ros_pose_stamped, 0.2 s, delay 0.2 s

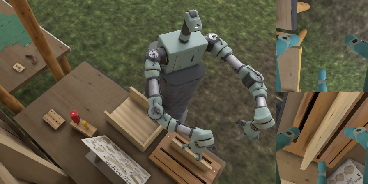R 617 -176 949, 0 0 -100, 50 -87 0, 89, tips 0 -53 146, 45 26 147, -46 26 147. L 646 159 964, -1 0 -100, -95 32 1, 90, tips 0 53 147, 46 -26 147, -46 -26 146. Base. Camera 784 -620 2141, -48 20 -86, 36 93 2
right_pose: {position: {x: 0.6171, y: -0.1757, z: 0.9487}, orientation: {x: -0.966, y: -0.258, z: 0.001, w: 0.001}}
right_gripper: {position: 0.0891}
right_thumb: {thumb_x: 0.0000, thumb_y: -0.0525, thumb_z: 0.1464}
right_index: {index_x: 0.0454, index_y: 0.0263, index_z: 0.1468}
right_middle: {middle_x: -0.0456, middle_y: 0.0264, middle_z: 0.1466}
left_pose: {position: {x: 0.6463, y: 0.1588, z: 0.9636}, orientation: {x: 0.583, y: -0.812, z: -0.001, w: 0.003}}
left_gripper: {position: 0.0897}
left_thumb: {thumb_x: 0.0000, thumb_y: 0.0530, thumb_z: 0.1468}
left_index: {index_x: 0.0457, index_y: -0.0263, index_z: 0.1469}
left_middle: {middle_x: -0.0458, middle_y: -0.0264, middle_z: 0.1465}
base: {forward: 0.0000, left: 0.0000, turn_left: 0.000}

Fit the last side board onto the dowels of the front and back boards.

right_pose: {position: {x: 0.6256, y: -0.1758, z: 0.9431}, orientation: {x: -0.966, y: -0.258, z: -0.002, w: 0.000}}
right_gripper: {position: 0.0893}
right_thumb: {thumb_x: 0.0000, thumb_y: -0.0527, thumb_z: 0.1464}
right_index: {index_x: 0.0455, index_y: 0.0263, index_z: 0.1463}
right_middle: {middle_x: -0.0460, middle_y: 0.0262, middle_z: 0.1465}
left_pose: {position: {x: 0.6462, y: 0.1587, z: 0.9633}, orientation: {x: 0.583, y: -0.812, z: -0.001, w: 0.003}}
left_gripper: {position: 0.0894}
left_thumb: {thumb_x: 0.0000, thumb_y: 0.0532, thumb_z: 0.1468}
left_index: {index_x: 0.0456, index_y: -0.0262, index_z: 0.1470}
left_middle: {middle_x: -0.0460, middle_y: -0.0262, middle_z: 0.1462}
base: {forward: 0.0001, left: 0.0000, turn_left: 0.000}
